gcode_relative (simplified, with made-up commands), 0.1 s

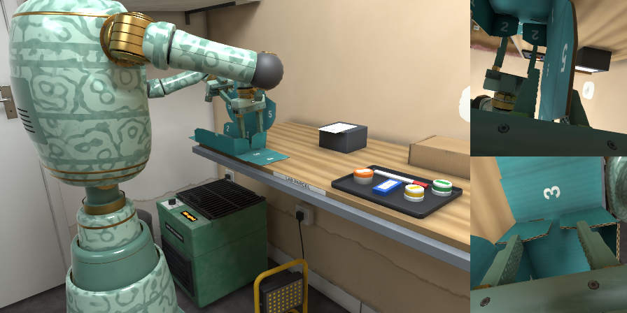R 472 -176 93, 6 -3 -100, -99 10 -6, 65. L 556 10 170, -7 -86 -50, 99 -10 3, 23. Base. Camera -337 -1040 396, 61 73 -31, 75 -66 -5

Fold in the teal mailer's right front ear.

T1 G91 G1 X0.3 Y5.3 Z-0.4 A0.3 B-0.2 C0.0 S69.8
T2 G91 G1 X1.5 Y15.6 Z9.1 A0.0 B0.0 C0.0 S22.4
